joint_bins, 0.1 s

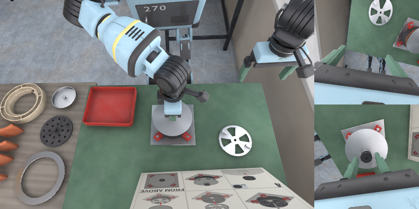R joints 139 0 -120 63 -56 76 145, 579 3 979, 0 0 -100, 100 -4 0, 45. L joints 140 47 -98 94 -74 98 -133, 522 271 1076, 0 0 -100, 0 -100 0, 110. Torso joints 406. Base. Camera 850 -5 1569, -45 -7 -89, 1 100 -8

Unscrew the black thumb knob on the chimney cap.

127 129 127 130 127 125 129 104 128 128 128 128 128 128 128 255 128 128 128 128
